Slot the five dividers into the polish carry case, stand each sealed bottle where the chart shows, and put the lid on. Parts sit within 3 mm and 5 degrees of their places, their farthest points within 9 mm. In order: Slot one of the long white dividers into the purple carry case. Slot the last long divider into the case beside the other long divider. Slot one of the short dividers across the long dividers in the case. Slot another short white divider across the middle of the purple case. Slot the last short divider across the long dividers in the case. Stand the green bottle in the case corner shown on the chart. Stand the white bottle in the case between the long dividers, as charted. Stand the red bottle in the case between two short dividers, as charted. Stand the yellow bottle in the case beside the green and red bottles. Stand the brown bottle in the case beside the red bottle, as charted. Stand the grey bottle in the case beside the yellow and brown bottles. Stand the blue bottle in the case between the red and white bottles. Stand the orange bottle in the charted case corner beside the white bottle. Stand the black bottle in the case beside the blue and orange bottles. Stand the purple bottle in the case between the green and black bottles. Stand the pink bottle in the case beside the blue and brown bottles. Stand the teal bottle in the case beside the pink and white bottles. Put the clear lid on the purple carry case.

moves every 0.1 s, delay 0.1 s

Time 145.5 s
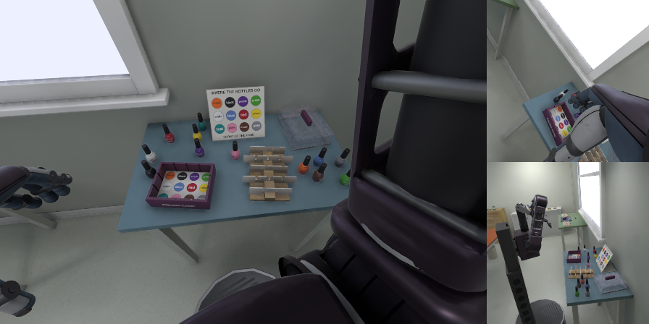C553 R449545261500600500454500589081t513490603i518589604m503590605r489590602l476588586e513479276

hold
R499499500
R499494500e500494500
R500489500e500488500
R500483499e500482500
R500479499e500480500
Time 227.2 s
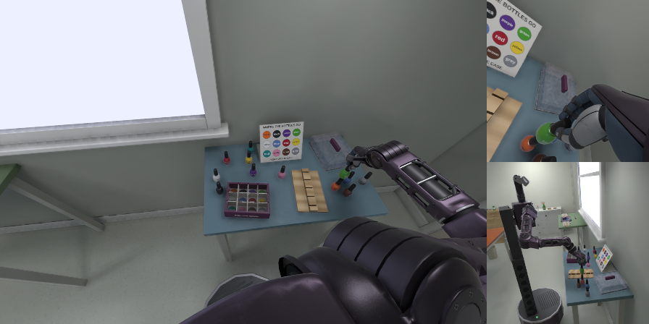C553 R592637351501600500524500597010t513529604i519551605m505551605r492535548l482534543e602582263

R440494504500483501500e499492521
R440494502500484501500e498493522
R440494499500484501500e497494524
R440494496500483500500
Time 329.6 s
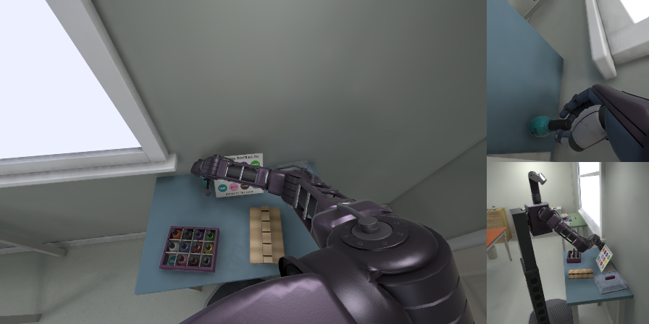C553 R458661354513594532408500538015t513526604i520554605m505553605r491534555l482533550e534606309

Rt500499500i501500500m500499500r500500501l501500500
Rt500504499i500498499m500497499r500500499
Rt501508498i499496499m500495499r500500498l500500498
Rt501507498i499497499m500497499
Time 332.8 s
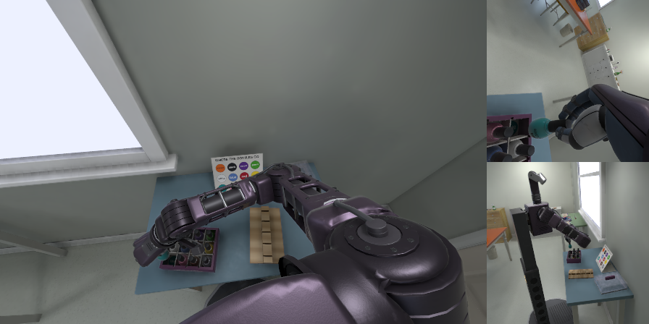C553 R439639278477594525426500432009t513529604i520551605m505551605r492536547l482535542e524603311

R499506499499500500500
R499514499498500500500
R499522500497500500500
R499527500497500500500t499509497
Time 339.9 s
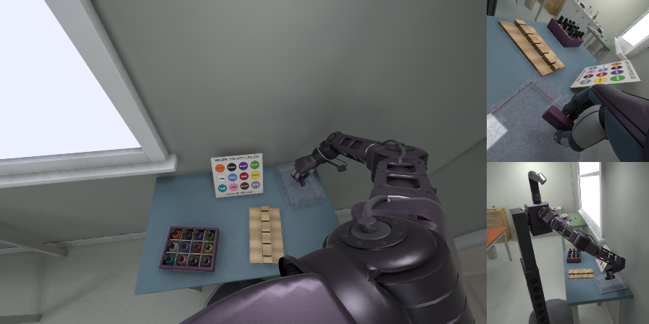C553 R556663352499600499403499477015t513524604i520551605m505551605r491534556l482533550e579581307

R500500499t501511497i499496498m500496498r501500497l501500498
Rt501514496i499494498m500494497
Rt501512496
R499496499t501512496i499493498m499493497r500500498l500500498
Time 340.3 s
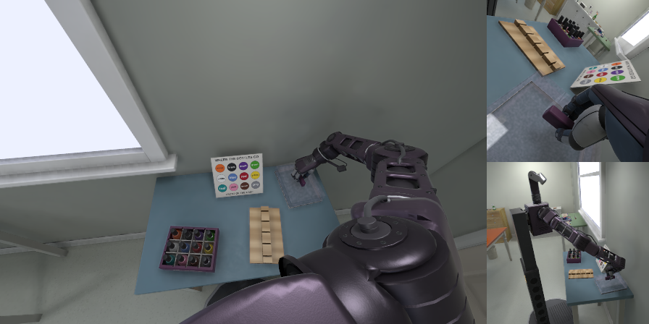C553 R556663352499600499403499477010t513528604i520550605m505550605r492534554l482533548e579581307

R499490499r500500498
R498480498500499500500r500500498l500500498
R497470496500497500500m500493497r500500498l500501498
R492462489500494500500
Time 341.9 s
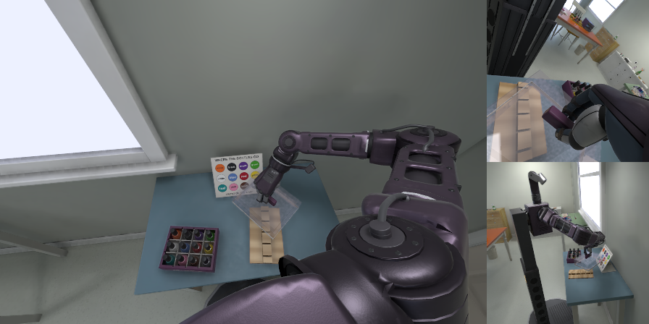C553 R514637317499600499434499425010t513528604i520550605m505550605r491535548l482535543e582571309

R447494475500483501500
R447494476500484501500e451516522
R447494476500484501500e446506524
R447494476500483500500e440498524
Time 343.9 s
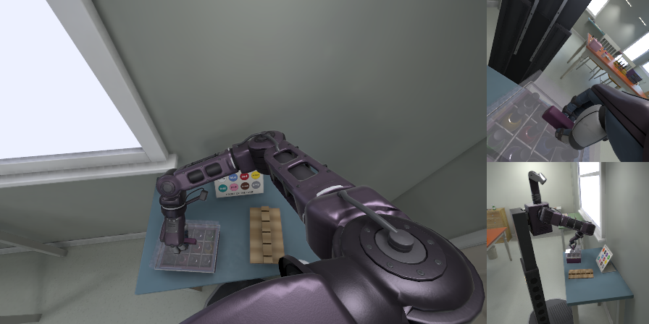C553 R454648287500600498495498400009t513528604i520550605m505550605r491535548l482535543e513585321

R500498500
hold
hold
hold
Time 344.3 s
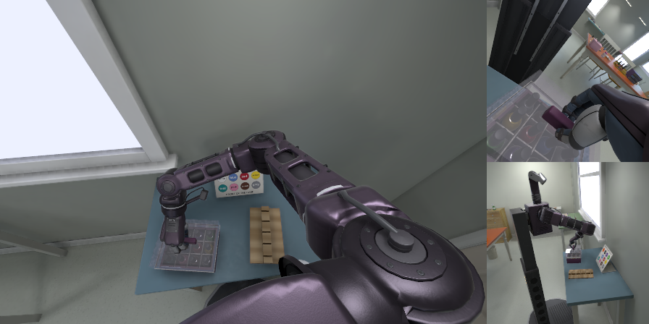C553 R454648287500600498495498400009t513528604i520550605m505550605r491535548l482535543e514585321

R500500498
R499501498
R499502499500499500500
R499502499
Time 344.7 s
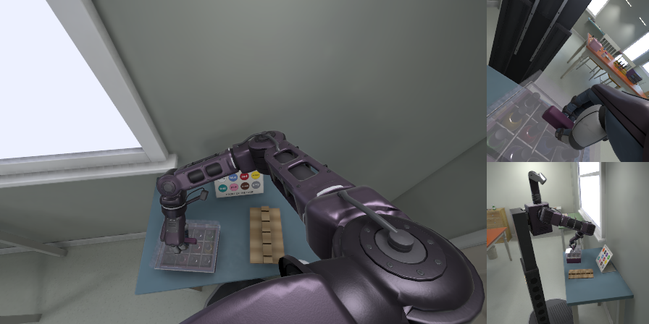C553 R454649287500600498495498400010t513528604i520550605m505550605r491535548l482535543e513585321

R500503499
R500503499
R500504499
R500504499
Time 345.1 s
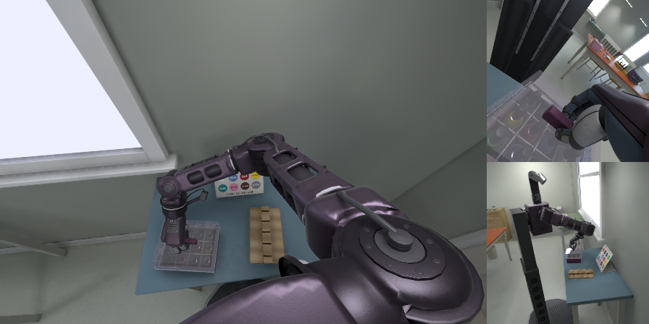C553 R454650287500600498496498400009t513528604i520550605m505550605r491535548l482535543e513586321

R500504499
R499504499
R499504499
R500504498
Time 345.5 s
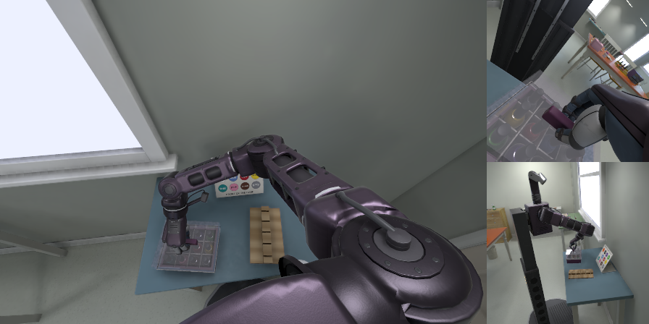C553 R454652287500600498496498400009t513528604i520550605m505550605r491535548l482535543e513587320

R500504499
R500504499
hold
hold
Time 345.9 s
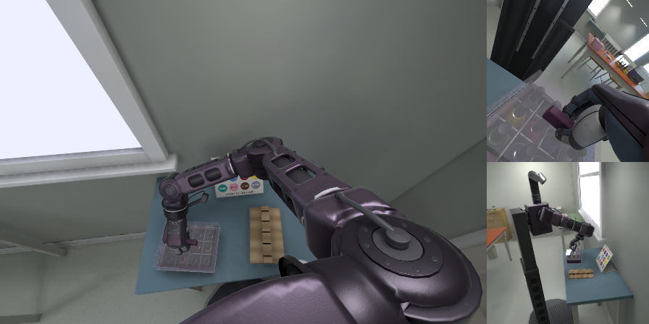C553 R454654287500600498496498400009t513528604i520550605m505550605r491535548l482535543e512588320

R500502499t500507498i500497499m500497499
R500500499t499500500i500500501m500499500
R500498499t500498500i500502500m500502500
R500498500t500496500i500504500m500504500
R500497500t500490500i500511499m500512500r500500501l500500501
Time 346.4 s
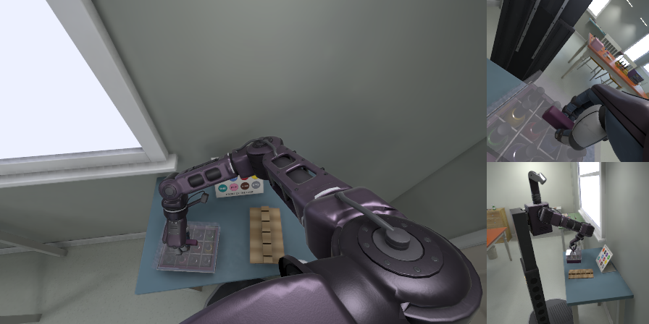C553 R454653287500600498496498400011t512526604i520550606m505550605r491535548l482535543e513588320

R500495499t500487500i500514500m500514500r500500503l500498504
R500489499t500490500r500499503l500499503
R500482499t500495500m500505500r500499506l501498504e501488507
R499474499r500499504l501499503
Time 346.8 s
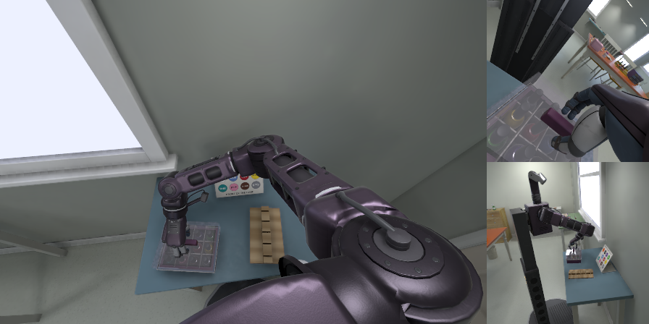C553 R454652287500600498496498400034t512516604i520562605m505563605r491535549l482534545e513587320

R499467498r500500504
R499466499r500500502
R500469499l500500501e501478509
R500475499l500500501e499477508
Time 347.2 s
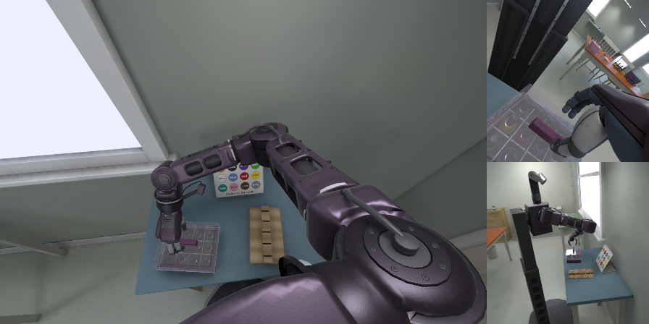C553 R454640287500600498496498400040t512513604i520566605m505565605r491534555l482533549e514580324

R500482499e499482506
R499491498500500500500e499490503
Re499497501
hold
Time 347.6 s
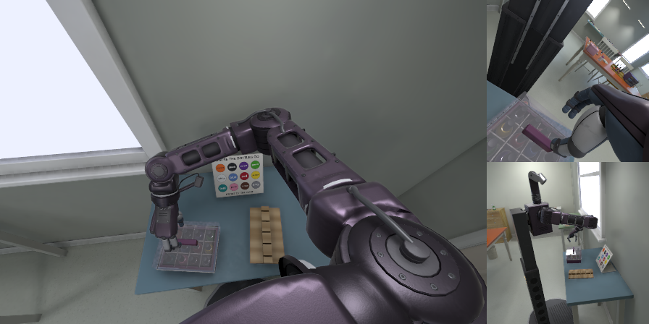C553 R454631287500600498496498400040t512513604i520566605m505565605r492534555l482533550e514572326

hold
R500500499
hold
hold
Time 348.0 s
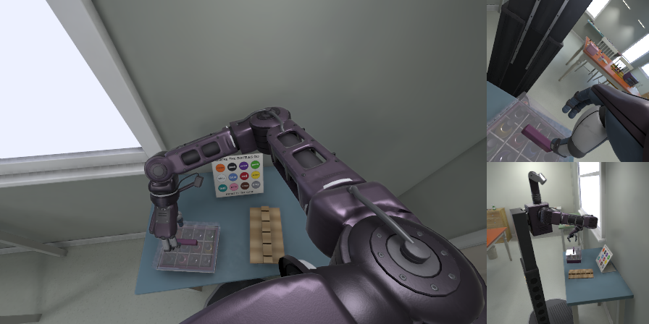C553 R454630287500600498496498400040t512513604i520566605m505565605r492534555l482533550e514572326

hold
hold
hold
hold
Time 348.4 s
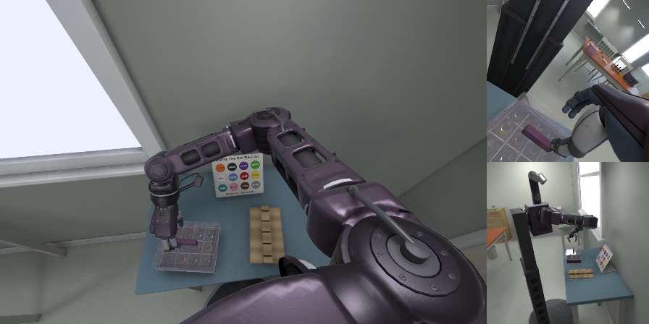C553 R454631287500600498496498400040t512513604i520566605m505565605r492534555l482533550e514572326

hold
hold
hold
hold
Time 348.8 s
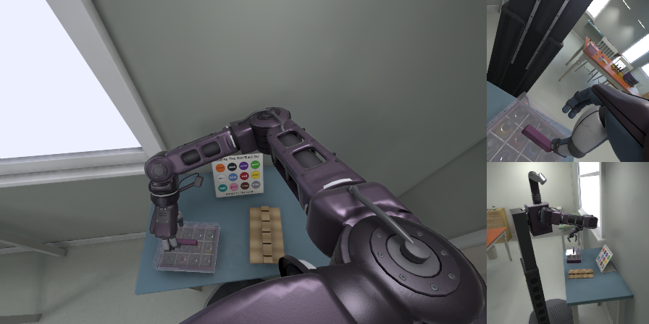C553 R454631287500600498496498400040t512513604i520566605m505565605r492534555l482533550e514572326

done
